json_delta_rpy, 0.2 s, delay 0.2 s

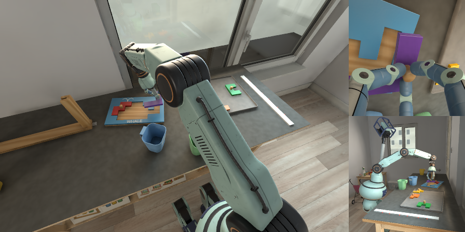R 604 12 102, -7 -32 -94, -54 -79 30, 11, tips 0 -10 145, 12 7 145, -16 7 146. Base. Camera 50 177 636, 56 -27 -79, -44 -90 0

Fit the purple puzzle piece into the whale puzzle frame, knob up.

{"arm": {"position": {"x": -0.3, "y": 1.8, "z": -21.8}, "rotation": {"roll": -0.2, "pitch": 0.3, "yaw": -0.8}, "grip": 0.00}}
